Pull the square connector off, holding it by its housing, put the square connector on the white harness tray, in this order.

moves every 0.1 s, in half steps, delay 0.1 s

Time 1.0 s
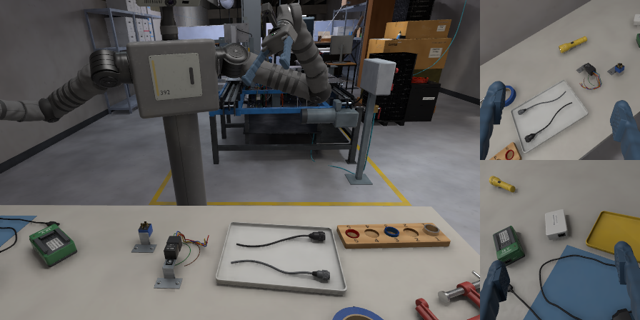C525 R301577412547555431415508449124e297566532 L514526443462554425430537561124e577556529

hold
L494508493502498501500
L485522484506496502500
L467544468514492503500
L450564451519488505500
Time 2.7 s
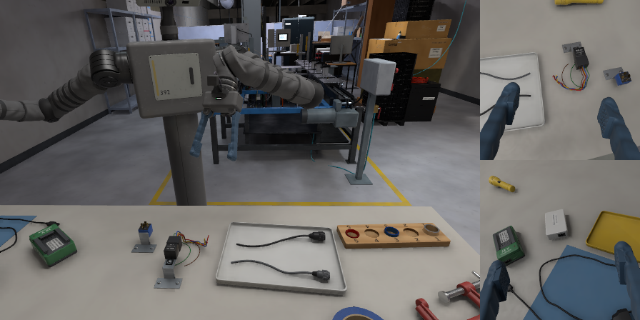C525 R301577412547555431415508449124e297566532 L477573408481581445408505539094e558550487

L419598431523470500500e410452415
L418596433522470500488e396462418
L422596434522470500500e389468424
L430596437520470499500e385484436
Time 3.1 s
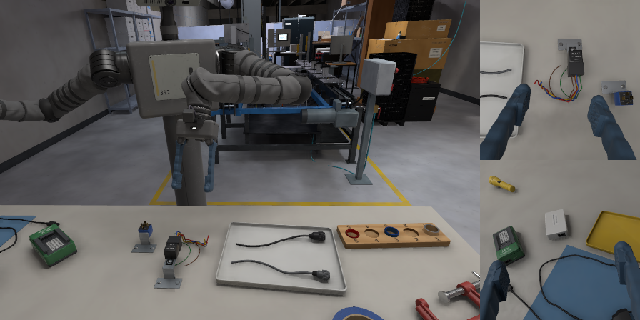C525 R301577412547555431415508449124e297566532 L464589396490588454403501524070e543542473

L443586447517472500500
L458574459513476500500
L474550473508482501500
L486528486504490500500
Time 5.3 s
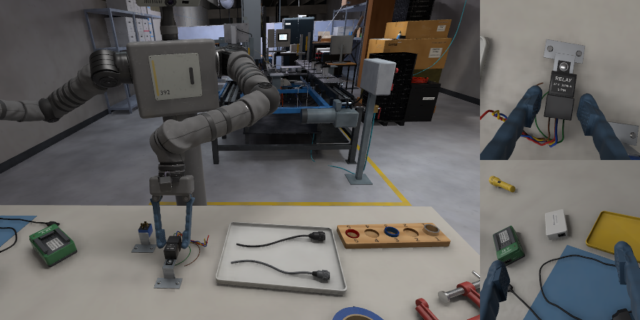C525 R301577412547555431415508449124e297566532 L454617381498593463400500507040e517547461

hold
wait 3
L497500501498498499500
L498500506491486501500
L496500509487480501500
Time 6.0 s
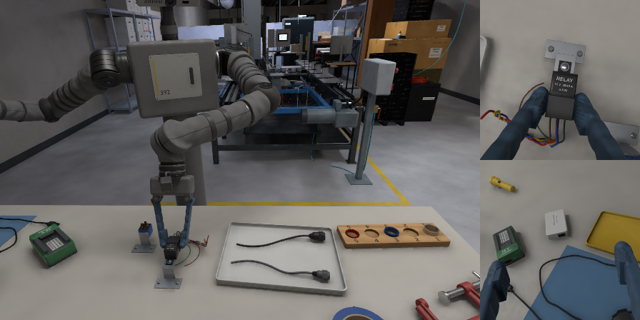C525 R301577412547555431415508448124e297566532 L454617381498593463400500506029e517547461

L498500512496492500500
L499500515510512502500
L500500513522528500500
L500500513522530500500
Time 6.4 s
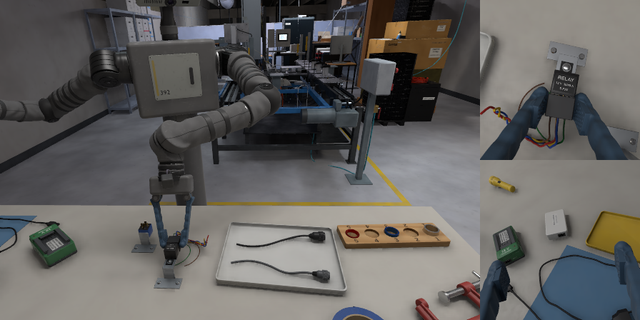C525 R301577411547555431415508449124e297566532 L454617381500591459400501502029e518547462

L499500515509512499500
L498500512496490500500
L498502512485474501500
L498502512484470503500
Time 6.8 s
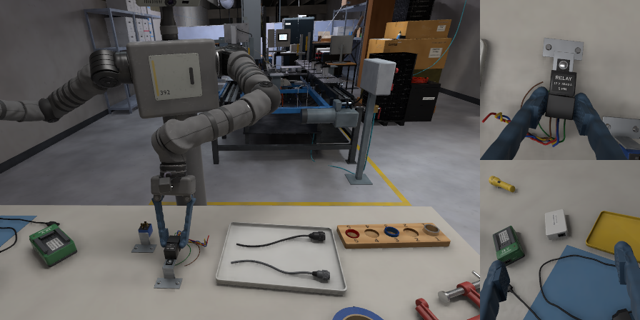C525 R301577411547555431415508449124e297566532 L454617381496593464401500511029e517546461

L498500512495488502500
L500500511511510500500
L500500511520528499500
L501500513522532498500
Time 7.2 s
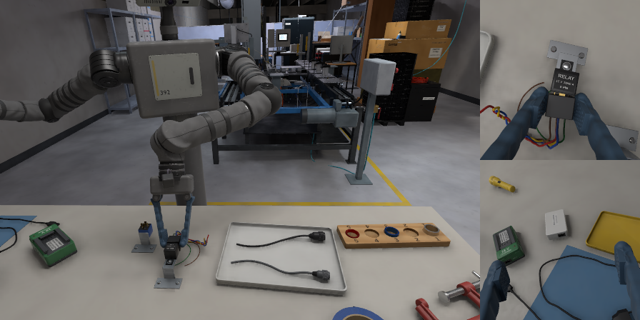C525 R301577411547555431415508448124e297566532 L454617381499591459400500502029e518547462

L500500513509512499500
L500500513496488500500
L498502512484472503500
L498502512482470502500
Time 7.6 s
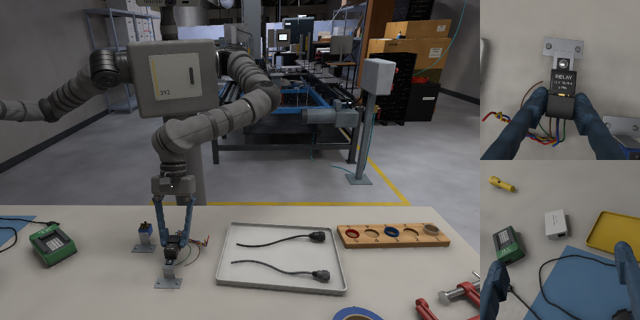C525 R301577411547555431415508449124e297566532 L454617382496593465401500511029e518546461

L498500512496488500500
L500500511511512500500
L502498511522528500500
L502498511522530500500
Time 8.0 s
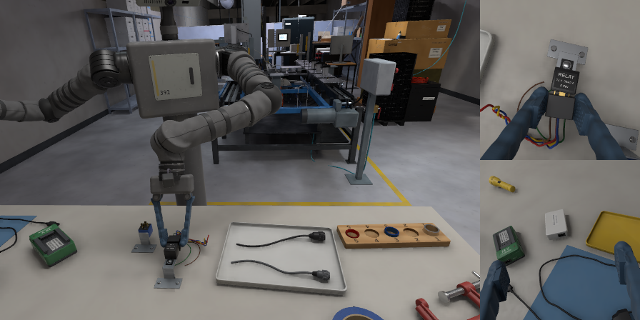C525 R301577411547555431415508449124e297566532 L454617382499591459400500502029e518547462

L501500513509512499500
L500500513494488500500
L498500512485472501500
L498500512484468503500
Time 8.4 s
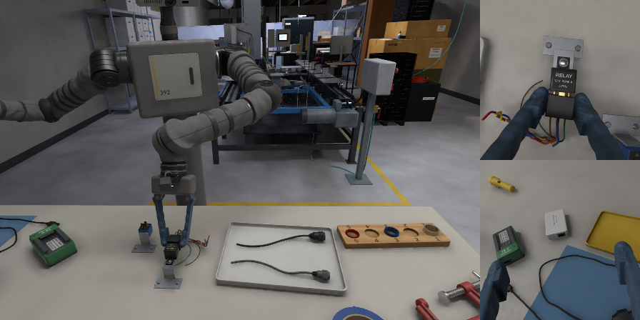C525 R301577411547555431415508449124e297566532 L454617382496593464401500511029e518545461

L500500511497488501500
L500500511511512500500
L502498511520530499500
L502498511520530499500
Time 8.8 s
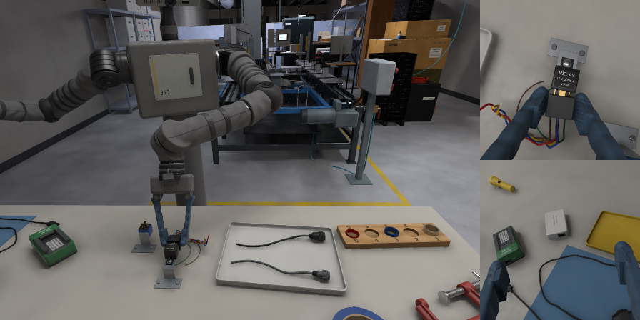C525 R301577411547555431415508449124e297566532 L454617382499591460400500502029e519546462

L502500511509512499500
L500500511494488500500
L498500510483470500500
L499500508482468502500
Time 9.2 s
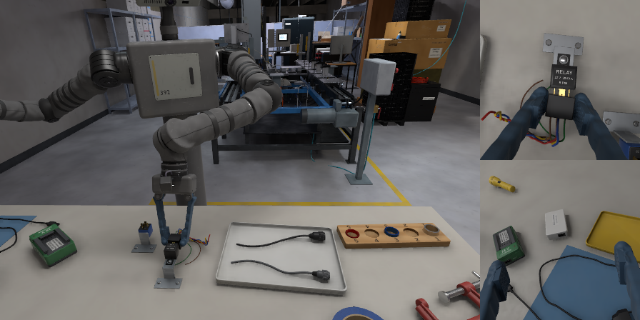C525 R301577412547555431415508448124e297566532 L454617383496594465401500511029e519545461

L500500504493488502500
L500500504506510500500
hold
L501500503506512500500
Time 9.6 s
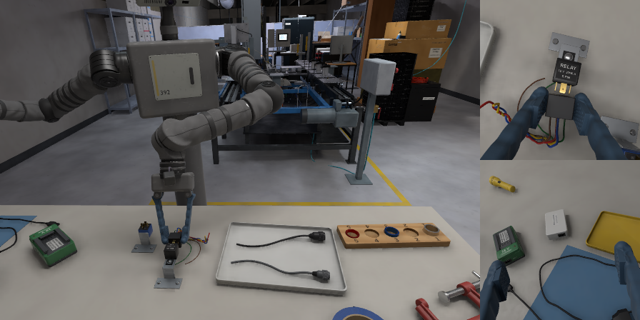C525 R301577412547555431415508448124e297566532 L454617384499592460400500502029e520546462

hold
hold
L500500500
hold
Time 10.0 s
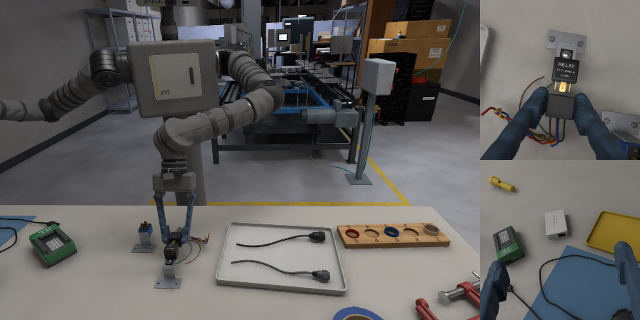C525 R301577412547555431415508449124e297566532 L454617385497593462400500507029e520545462

L504494508
L512486519
L528462521
L546434513
L566410501502502501500
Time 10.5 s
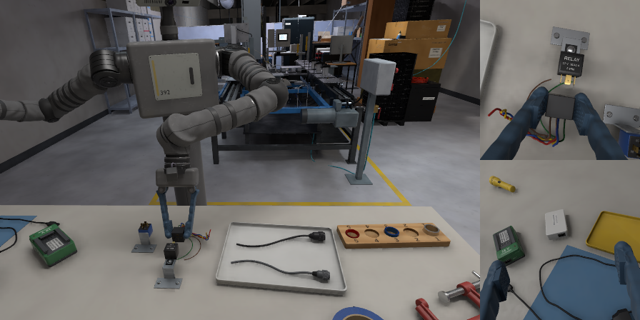C525 R301577412547555431415508448124e297566532 L457614387497592462400500507029e523544463

L582400492503506499500
L600410489
L618430487501508498500
L632458485500506500500
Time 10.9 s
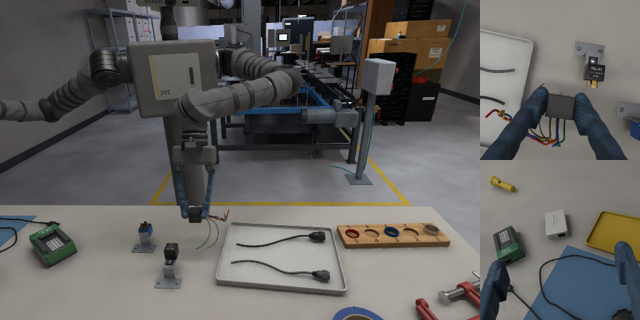C525 R301577412547555431415508448124e297566532 L471599387497593463400500509029e534535466

L638480485500508500500
L642496485500506500500
L643504483500506500500
L645508484500506500500
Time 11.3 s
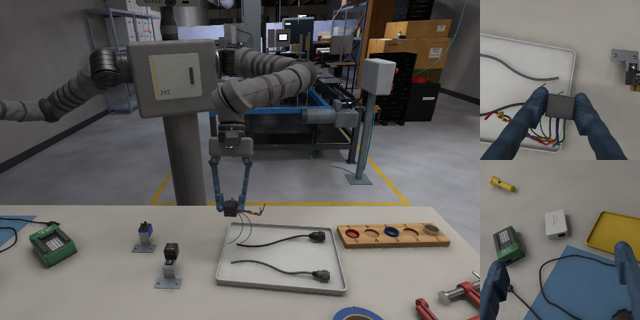C525 R301577412547555431415508448124e297566532 L493595384495593463401500514029e547532473

L643508483498506499500
L640508486498506499500
L633508486498506499500
L614506487
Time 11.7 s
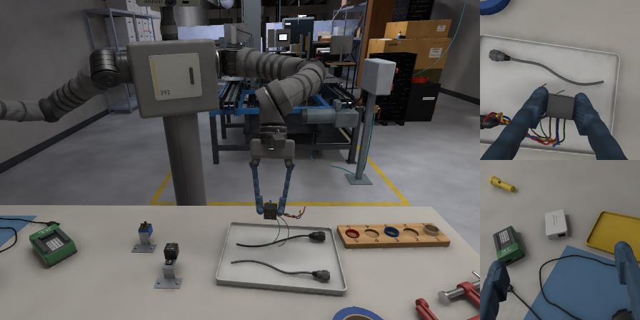C525 R301577412547555431415508448124e297566532 L517596382494592463401500517029e556533481

L589504491
L556502493500502500500
L531502497
hold
